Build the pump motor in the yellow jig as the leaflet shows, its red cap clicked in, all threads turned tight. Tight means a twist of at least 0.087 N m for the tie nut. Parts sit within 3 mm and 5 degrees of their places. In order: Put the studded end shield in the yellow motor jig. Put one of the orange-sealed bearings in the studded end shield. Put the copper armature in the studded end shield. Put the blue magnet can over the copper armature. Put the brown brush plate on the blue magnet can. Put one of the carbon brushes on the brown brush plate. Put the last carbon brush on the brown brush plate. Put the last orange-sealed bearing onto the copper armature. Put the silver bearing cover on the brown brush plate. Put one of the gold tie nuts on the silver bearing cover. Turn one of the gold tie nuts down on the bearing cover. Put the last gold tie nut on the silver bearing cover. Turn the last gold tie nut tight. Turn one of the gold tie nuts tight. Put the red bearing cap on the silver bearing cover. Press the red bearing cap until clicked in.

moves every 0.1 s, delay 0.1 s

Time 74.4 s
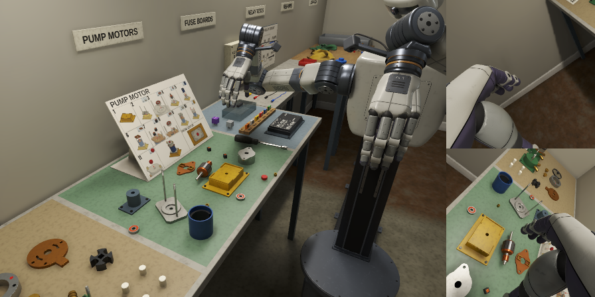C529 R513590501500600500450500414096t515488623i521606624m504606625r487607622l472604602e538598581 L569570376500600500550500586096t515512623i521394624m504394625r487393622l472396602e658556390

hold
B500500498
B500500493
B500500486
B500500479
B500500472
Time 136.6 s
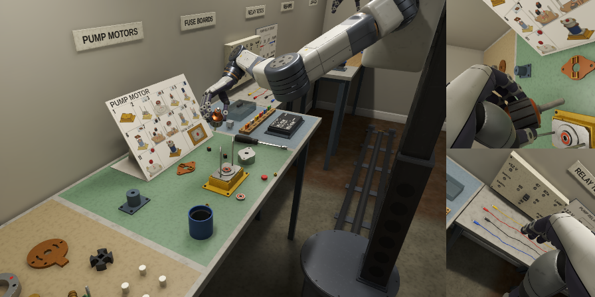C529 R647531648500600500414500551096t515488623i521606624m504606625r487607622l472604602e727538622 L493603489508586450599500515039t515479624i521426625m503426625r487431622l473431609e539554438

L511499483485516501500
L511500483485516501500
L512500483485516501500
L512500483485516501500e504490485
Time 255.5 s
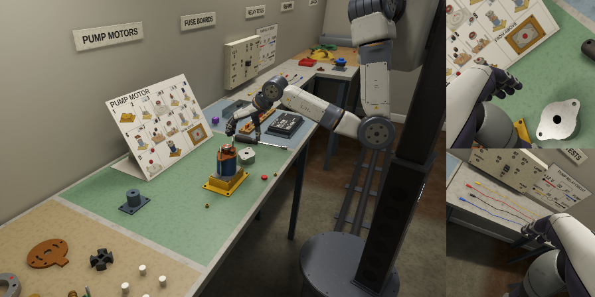C529 R677530642500600500428500569096t515488623i521606624m504606625r487607622l472604602e749538599 L519625500500600500588501453086t515504624i521403625m504402625r488402622l472402606e609597448

L507527513499484500500e507499503
L505528507499491500500e501497492
L501522502e496496488
L500513499
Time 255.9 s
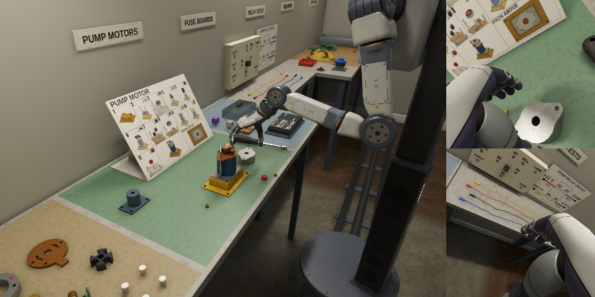C529 R677530642500600500428500569096t515488623i521606624m504606625r487607622l472604602e749538599 L522635504500600500595500470086t515504624i521403625m504402625r488402622l472402606e613597450

hold
hold
hold
L500506500e496498492
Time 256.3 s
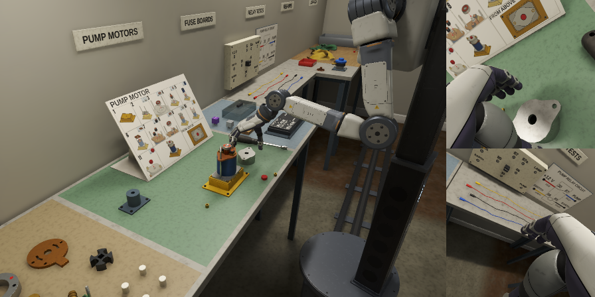C529 R677530642500600500428500569096t515488623i521606624m504606625r487607622l472604602e749538599 L522637504500600500595500470086t515504624i521403625m504402625r488402622l472402606e612596448

L500513500e492496485
L500520499e489495482
L500520500e489495484
L500519500e493497490
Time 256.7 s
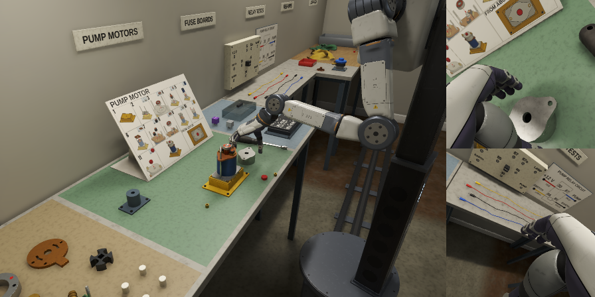C529 R677530642500600500428500569096t515488623i521606624m504606625r487607622l472604602e749538599 L522642504500600500595499470086t515504624i521403625m504402625r488402622l472402606e609595444

L500516501
L500510500
hold
hold
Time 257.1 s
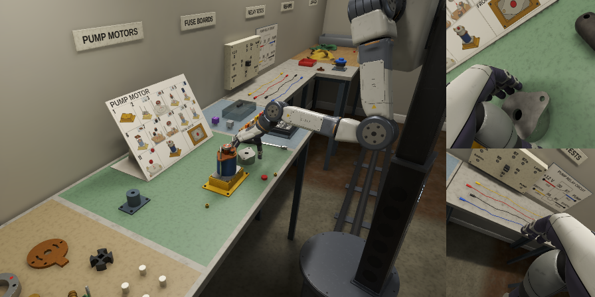C529 R677530642500600500428500569096t515488623i521606624m504606625r487607622l472604602e749538599 L522647504500600500595500470086t515504624i521403625m504402625r488402622l472402606e608594442

hold
Lt500487500i500512500m500512500r500511500l501508503
hold
Lt500488500i500511500m500512500r500511500l500507503
Lt500489500i500511500m500512500r500512500l500509501
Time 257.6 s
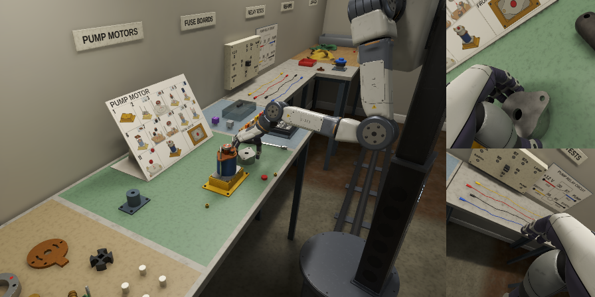C529 R677530642500600500428500569096t515488623i521606624m504606625r487607622l472604602e749538599 L522647504500600500595500470065t515493624i521414625m504413625r488411622l473409608e608594442

Lt500493500i500504500m500501500r500506500
Lt501477497i500510499m500504499
Lt502462492i499516498m500507498
Lt503460491i499520498m500510498
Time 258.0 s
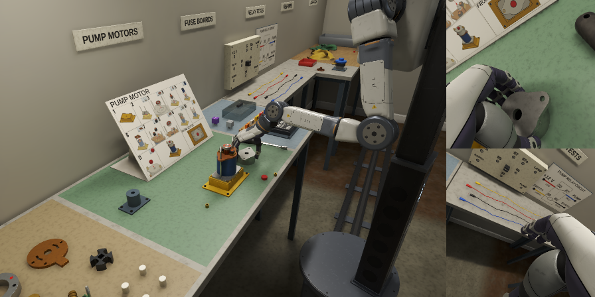C529 R677530642500600500428500569096t515488623i521606624m504606625r487607622l472604602e749538599 L522647504500600500595500470060t515490624i521415625m504414625r488419622l473417609e608594442

L500498500t503460490i499525497m500515498r500503500l500503500
L500494500i499526496m501516497r500505500
L500489500r500506499l500503500
L500484500
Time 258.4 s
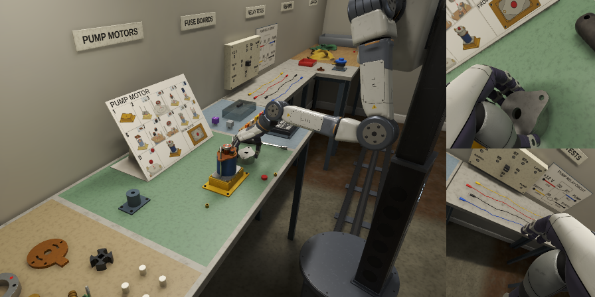C529 R677530642500600500428500569096t515488623i521606624m504606625r487607622l472604602e749538599 L522646504500600500595499470059t515488625i521415626m504414625r487420622l473419609e608594442

L500485500
hold
hold
hold
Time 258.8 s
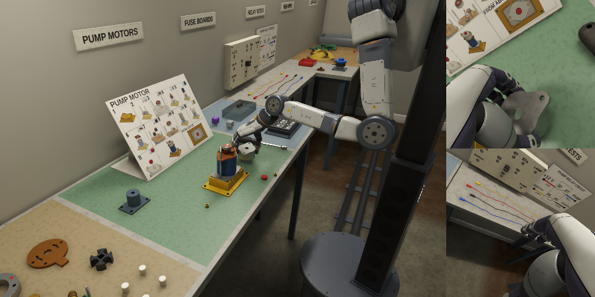C529 R677530642500600500428500569096t515488623i521606624m504606625r487607622l472604602e749538599 L522642504500600500595500470059t516489625i521416625m504415625r487421621l473420609e607594441

L498487498500501500500
L496472494500502500500
L494456491501503500500
L494448488500504500500
L493443488500505500500
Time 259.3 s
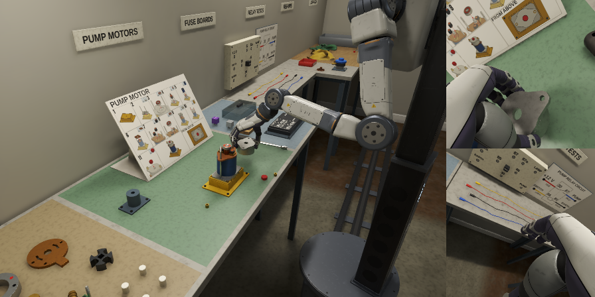C529 R677530642500600500428500569096t515488623i521606624m504606625r487607622l472604602e749538599 L521633502500600500595500468059t516489625i521416625m504415625r487421621l473420609e605593438

L493442487500505500500
L490444483500505499500
L487450477500505499500
L481463466500506499500
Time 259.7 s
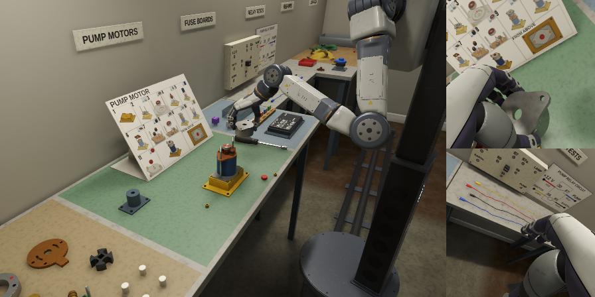C529 R677530642500600500428500569096t515488623i521606624m504606625r487607622l472604602e749538599 L518612497500600500593500462059t516489625i521416625m504415625r487421621l473420609e596589431

L477478457500506500500
L473494450500505500500
L473505450500504500500
L477517458500503500500
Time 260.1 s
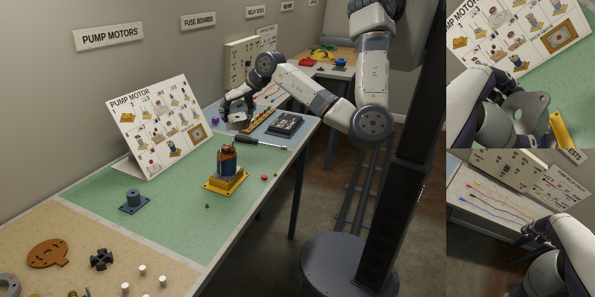C529 R677530642500600500428500569096t515488623i521606624m504606625r487607622l472604602e749538599 L510602482501600500589499455059t516489625i521416625m504415625r487421621l473420609e591581421

L483525468500503500500
L491529482
L497526492t502459489i500524496r501504500
L500516500
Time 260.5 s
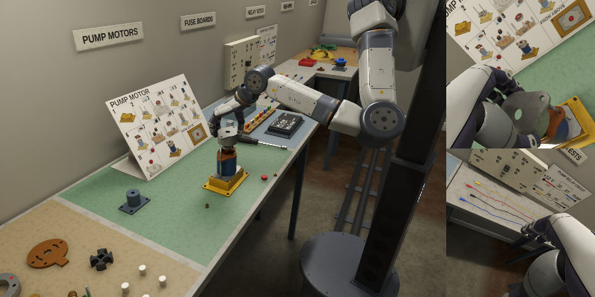C529 R677530642500600500428500569096t515488623i521606624m504606625r487607622l472604602e749538599 L503610469501600500588499452059t516489625i521416625m504415625r487421621l473420609e593578418

L501507501
hold
hold
hold
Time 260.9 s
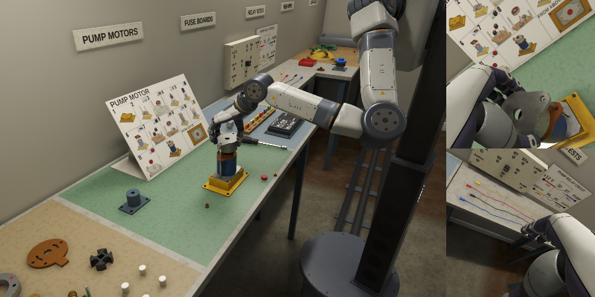C529 R677530642500600500428500569096t515488623i521606624m504606625r487607622l472604602e749538599 L503614469501600500588499452059t515489625i522416625m504415625r488421622l473420609e594579419

L500501500
L499503500
L500504500
L500503501
L500501501
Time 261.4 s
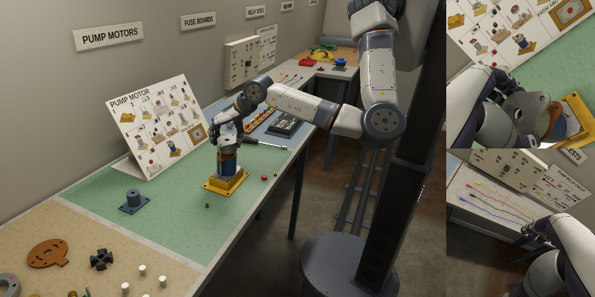C529 R677530642500600500428500569096t515488623i521606624m504606625r487607622l472604602e749538599 L503616469501600500588499452059t515489625i522416625m504415625r488421622l473420609e594579419

hold
L499500499
hold
L500500498
L501500499
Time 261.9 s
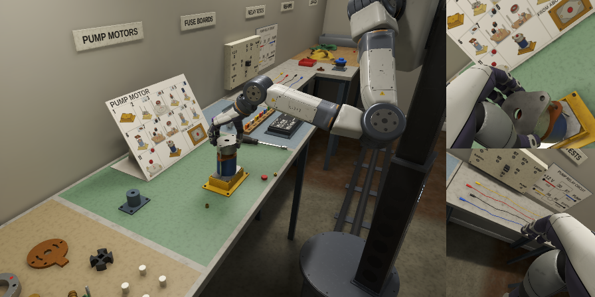C529 R677530642500600500428500569096t515488623i521606624m504606625r487607622l472604602e749538599 L502616469501600500588499452059t515489625i522416625m504415625r488421622l473420609e594580419

L502500500
hold
L501501501
L500503500
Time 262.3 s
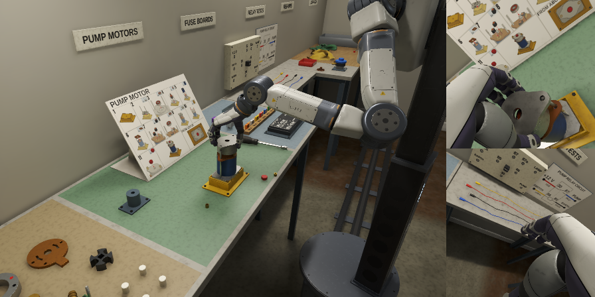C529 R677530642500600500428500569096t515488623i521606624m504606625r487607622l472604602e749538599 L503616469501600500588499452059t516489625i522416625m504415625r488421622l473420609e595580419

L499505500
L499505500
L500505501
L501504500
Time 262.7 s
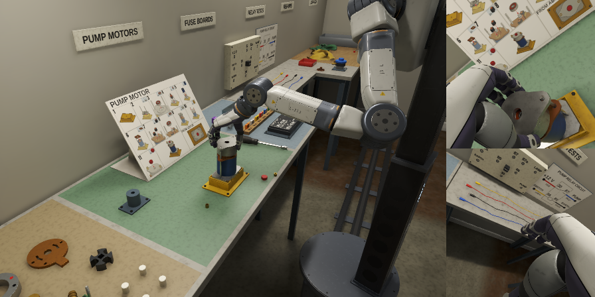C529 R677530642500600500428500569096t515488623i521606624m504606625r487607622l472604602e749538599 L503618469501600500588499452059t516489625i522416625m504415625r488421622l473420609e595580419

L500504500
L500503499
L500502500
hold
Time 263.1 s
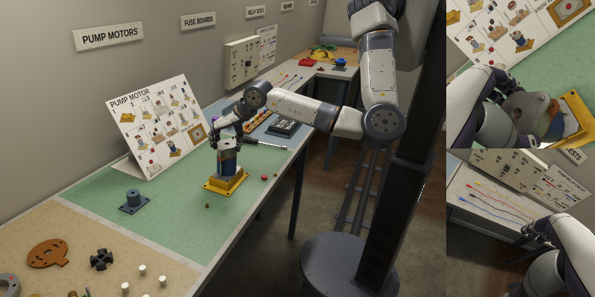C529 R677530642500600500428500569096t515488623i521606624m504606625r487607622l472604602e749538599 L503619469501600500588499452059t515489625i522416625m504415625r488421622l473420609e595580420

hold
Lt502469494i498518498m500511499
Lt500489499i499506500m500504500r500501500
L500502500t500501500i500499500m500499500r500499500l500499500
Lt500503500i501497500m500497500r500496500l500496500
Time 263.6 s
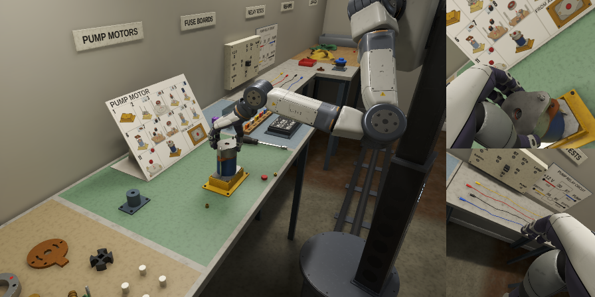C529 R677530642500600500428500569096t515488623i521606624m504606625r487607622l472604602e749538599 L503619469501600500588499452060t515489625i521416625m504414625r488421622l473420609e595580420

Lt500504500i501495500m500495500r500494500l500495500
Lt500514499i500487500m500486500r500484500l500485498
Lt500511499i499490500m500490500r500487500
Lt500507500i499496500m500497500
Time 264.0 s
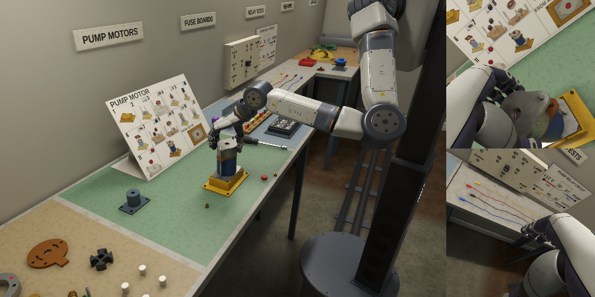C529 R677530642500600500428500569096t515488623i521606624m504606625r487607622l472604602e749538599 L503620469501600500588499452072t515495625i522409626m504408625r487414622l472413609e595580420

L500497500t500500501m500503500
L500486500t500498501
L500474500t500498500i500501500
L500468500
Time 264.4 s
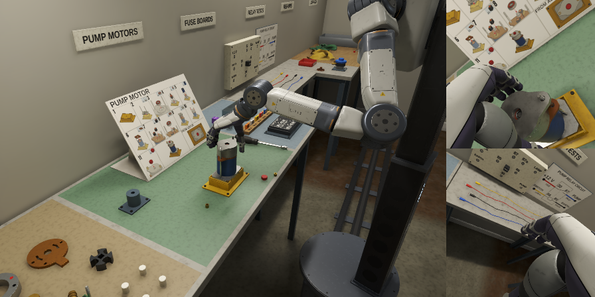C529 R677530642500600500428500569096t515488623i521606624m504606625r487607622l472604602e749538599 L503618469501600500588499452082t515502625i521405626m504405625r487405622l473405607e595580419

L500471500
L500481500
hold
hold
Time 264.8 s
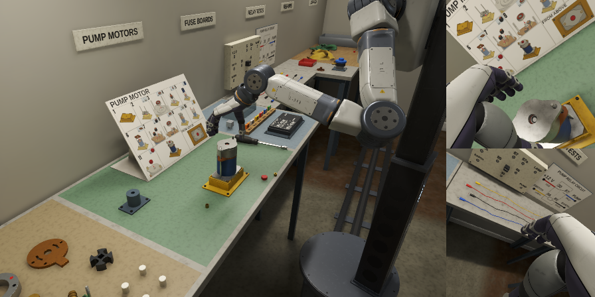C529 R677530642500600500428500569096t515488623i521606624m504606625r487607622l472604602e749538599 L503608469501600500588499452080t515501624i521406626m504405625r487405622l473405607e592578417

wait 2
Lt500501500i499498500m500506499r500502500
Lt500505500i497495500m500527491r500518497l500507502
Lt500509499i495491499m501542474r501545480l504534500
Lt500510499i495491498m502541458r502552456l507554479
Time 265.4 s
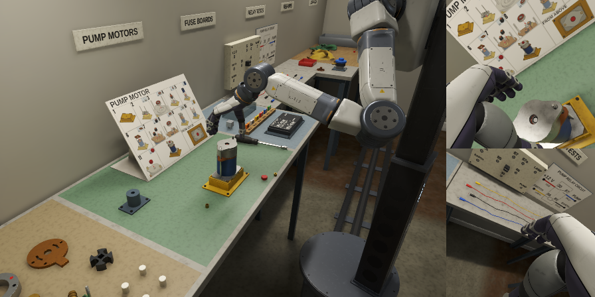C529 R677530642500600500428500569096t515488623i521606624m504606625r487607622l472604602e749538599 L503607469501600500588499452079t515502624i520403626m504414624r487409621l473407608e592577417

Lm501525459r503534450l506547454
Lm500510475r502513468l502520455
Lm501503493l500502474
Lm500501497r500500498l500498491
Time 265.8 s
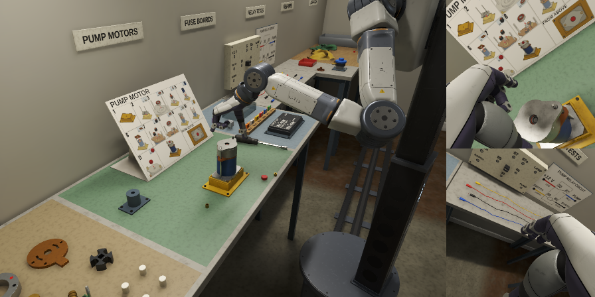C529 R677530642500600500428500569096t515488623i521606624m504606625r487607622l472604602e749538599 L503607469501600500588499452072t515512623i515394624m506456578r490460572l479463570e592577417

L499500498t500490501i500505501r500499495l500500496
L494500488500501500500t500484500i500511501m500500497
L489500476500502500500t500485499i500512501
L482501462500503500500t500489494i500514495
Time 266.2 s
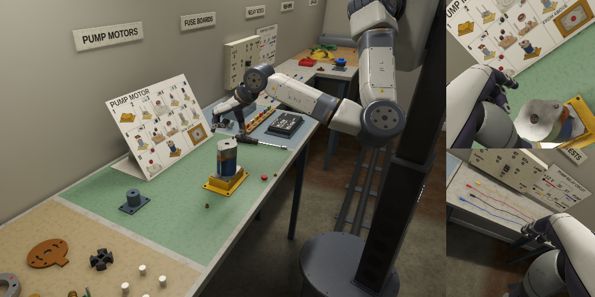C529 R677530642500600500428500569096t515488623i521606624m504606625r487607622l472604602e749538599 L502607468501600500587499451060t515503624i515400625m506456575r490460567l479461560e592577417

L479503453500504500500t500489487i500514488
L477511450500505501500t501489485i501514483
L478520451500506501500t501489488i501510487
L481533460500506501500t501488494i501510494
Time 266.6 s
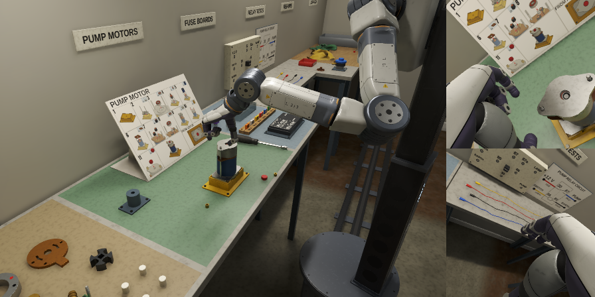C529 R677530642500600500428500569096t515488623i521606624m504606625r487607622l472604602e749538599 L495609452501600500585499447034t516487613i516420614m506457574r490460566l478461560e590572412

L485543468500505500500t501492498i501510499
L489551477499505500500t500496499i500505500
L491554480499505501500t501494500i501505500
L492554483500505501500t499502499i500503499l501500499
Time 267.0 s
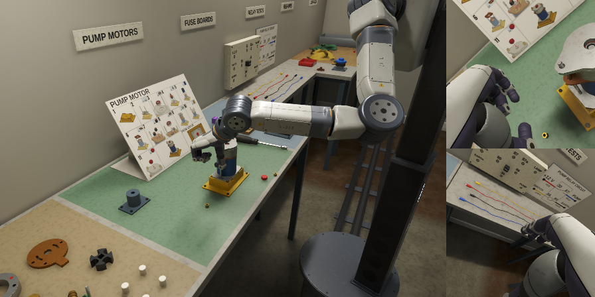C529 R677530642500600500428500569096t515488623i521606624m504606625r487607622l472604602e749538599 L489623439501600500581499441018t517477607i517431608m506457574r490460566l478461560e587573413

L494554484500504501500t500495498i502509496m500500498r500500498l501500498
L496544490t500499500i500502500m500500501r499500500l501500500
L498533495t501498500m500500501r500500501
L499517499i499500501m500500501r500500501l500500501
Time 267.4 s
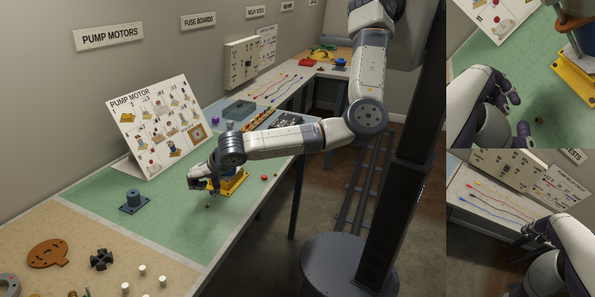C529 R677530642500600500428500569096t515488623i521606624m504606625r487607622l472604602e749538599 L486643433500600500578500437011t517473606i518437606m506457573r490460565l479461559e582577419

Lt501493497i502508497m500500498r500500498l500499498
Lt500499500i500499500m500499500r499500500l499500500
Lr500500501l500500501
Lm500500501r500500501l500500501
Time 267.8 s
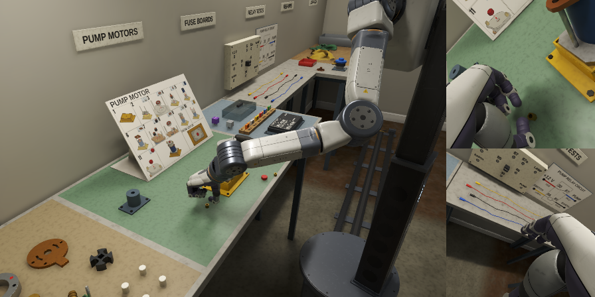C529 R677530642500600500428500569096t515488623i521606624m504606625r487607622l472604602e749538599 L486647433500600500578500437006t518469605i519440606m506457573r490460565l479461558e581578420

L500501500500498500500
L500502500500495500500
L500503500500491500500
L500503500500488500500
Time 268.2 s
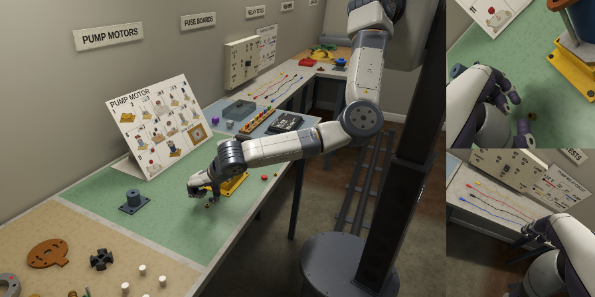C529 R677530642500600500428500569096t515488623i521606624m504606625r487607622l472604602e749538599 L486648433500600500579500439012t517472606i518434608m506457574r490460566l478461560e581579421

L500504499500487500500
L500504499500487500500
L500505500500487500500
L500506500500487500500
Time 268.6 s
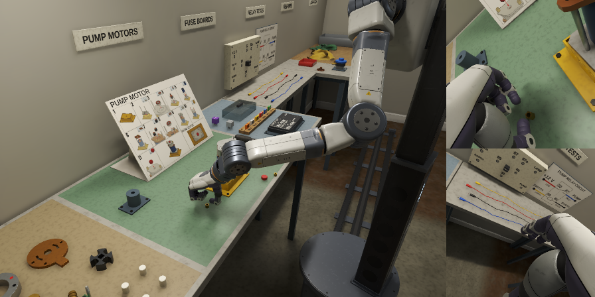C529 R677530642500600500428500569096t515488623i521606624m504606625r487607622l472604602e749538599 L486649432500600500588500452012t517472606i518434608m506457574r490460566l478461560e584580422

L500511500500490500500
L501516500500494500500
L500516500
hold
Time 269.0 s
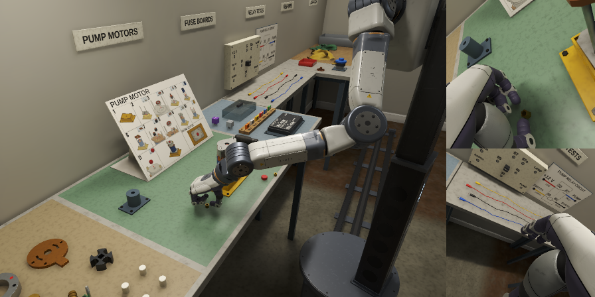C529 R677530642500600500428500569096t515488623i521606624m504606625r487607622l472604602e749538599 L486653432500600500593500464012t517472606i518434608m506457574r490460566l478461560e586583424

hold
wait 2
Lt500495500i500505500
hold
hold
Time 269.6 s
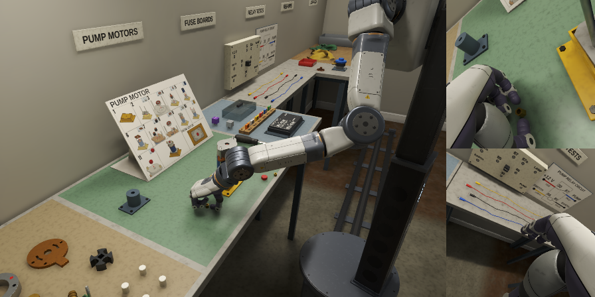C529 R677530642500600500428500569096t515488623i521606624m504606625r487607622l472604602e749538599 L486655432500600500594500465011t517471606i518435608m506457574r490460566l478461560e586584425

Li500505500
Lt500499500i500505500
Lt500503500i501505500
Lt500504500i501505500
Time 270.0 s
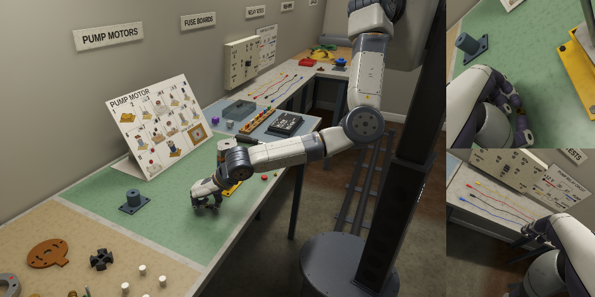C529 R677530642500600500428500569096t515488623i521606624m504606625r487607622l472604602e749538599 L486655432500600500594500465003t517467606i518441608m506457574r490460566l478461560e586584425

Li501505500
Li500505500
Lt500498500i500501499
Lt501494498i501503497m500500498r500500498l501500498
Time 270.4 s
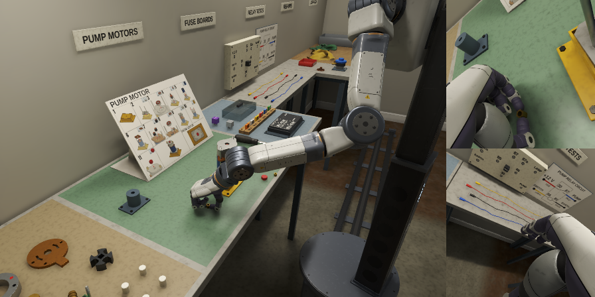C529 R677530642500600500428500569096t515488623i521606624m504606625r487607622l472604602e749538599 L486655432500600500594500465004t517470606i519446608m506457574r490460566l478461560e585584425

Lt501491497i501505496m500500497r500500497
L500498500i501506496l501500497
L500494500t500494497i501508496m500500497r500500497
L500489500t500494497m500500497r500500497l501500498
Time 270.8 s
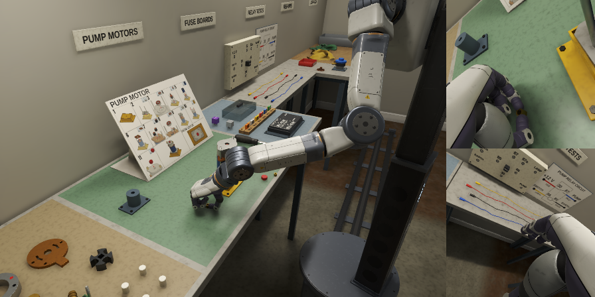C529 R677530642500600500428500569096t515488623i521606624m504606625r487607622l472604602e749538599 L486655432500600500594500465000t518466606i519446608m506457571r490460563l479461557e586584425

L500485500m500500497l501500498
L500487500i502509495m500500497r500500497l500500498
L500492500
L500497500m500500497r500499497l500500498
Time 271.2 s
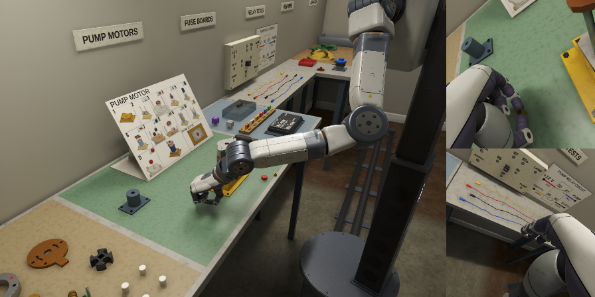C529 R677530642500600500428500569096t515488623i521606624m504606625r487607622l472604602e749538599 L486650432500600500594500465000t518466606i519446608m506457568r490460561l479461555e587582423

hold
Lm500500497r500499498l500499498
L500498500
L502488504500497500500
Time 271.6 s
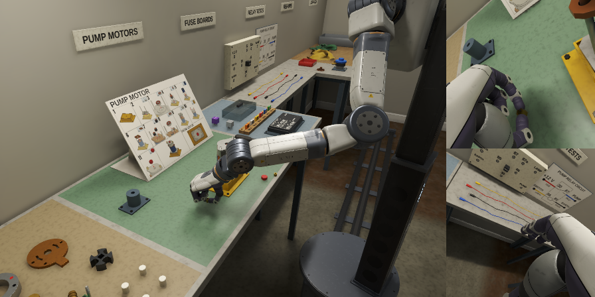C529 R677530642500600500428500569096t515488623i521606624m504606625r487607622l472604602e749538599 L486650432500600500594500465000t518466606i520446608m506457565r490459558l479460553e587582423

L504475508500494500500m500499499r500499499l500499499
L506461513500490500500
L508451516500488500500
L508445518500486500500m500499499r499499499l500499499e513505504
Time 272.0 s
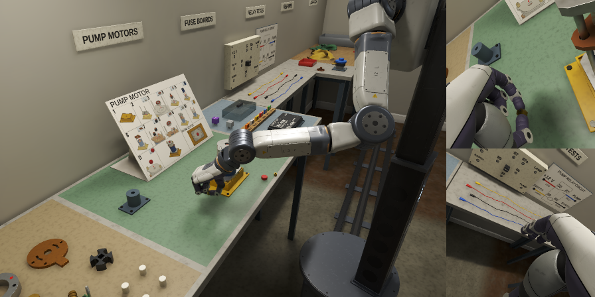C529 R677530642500600500428500569096t515488623i521606624m504606625r487607622l472604602e749538599 L487642435500600500596500471000t518466606i520446608m506456563r490458557l478459552e590582422

L509445519500486499500
L510448523500485499500
L513453529500485499500
L517461538500484500500
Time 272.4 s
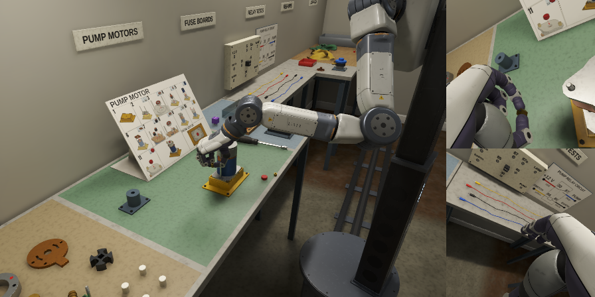C529 R677530642500600500428500569096t515488623i521606624m504606625r487607622l472604602e749538599 L491621442500600500599500489001t518466606i520446608m506455562r490458556l478458551e594584424

L520471544500484500500
L523483550500484500500
L524492552500485499500
L524500552500486499500
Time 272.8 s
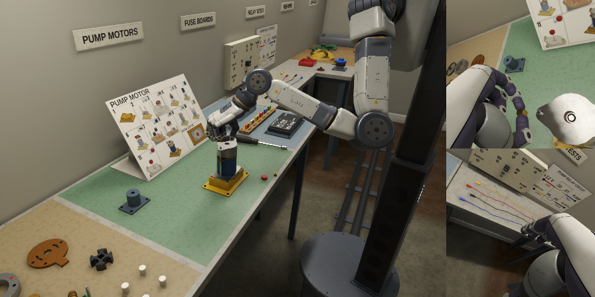C529 R677530642500600500428500569096t515488623i521606624m504606625r487607622l472604602e749538599 L498609458500600500599500510001t518466606i520446608m506455562r490458556l478458551e595590432

L522504549500488499500
L516512533500492500500
L508518516
L502516503
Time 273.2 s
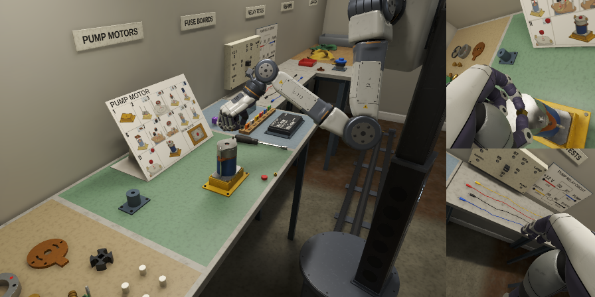C529 R677530642500600500428500569096t515488623i521606624m504606625r487607622l472604602e749538599 L506610475500600500597500526001t518466606i520446608m506455562r490458556l478458551e597596444

hold
L500502499
hold
hold
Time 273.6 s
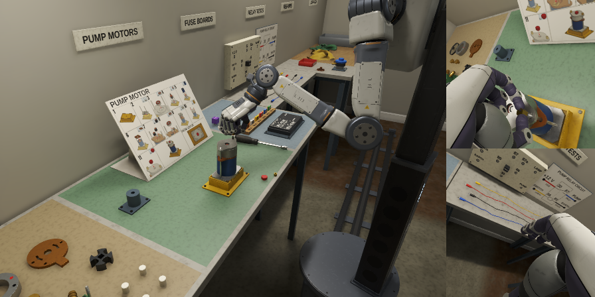C529 R677530642500600500428500569096t515488623i521606624m504606625r487607622l472604602e749538599 L507614476500600500596500527001t518466606i520446608m506455562r490458556l478458551e599596445

L500502500500499500500
L499503500
L499504500
L498503500
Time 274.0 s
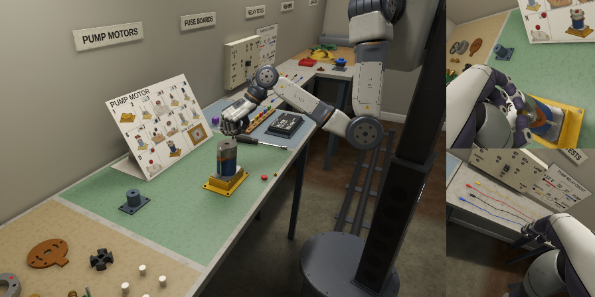C529 R677530642500600500428500569096t515488623i521606624m504606625r487607622l472604602e749538599 L507615476500600500596500527001t518466606i520446608m506455562r490458556l478458551e599596446

hold
L500501500
L502500500
hold
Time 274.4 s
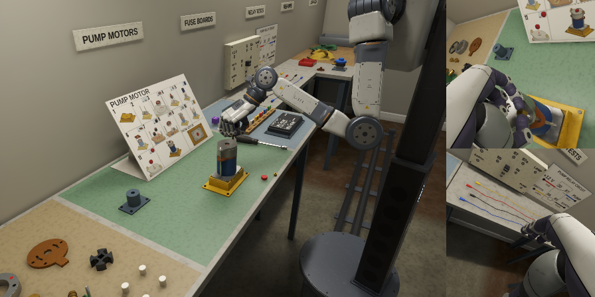C529 R677530642500600500428500569096t515488623i521606624m504606625r487607622l472604602e749538599 L506616476500600500596500528001t518466606i520446608m506455562r490458556l478458551e599596446

hold
L501500501
Lt502494497i500508495r500499500
L500500502
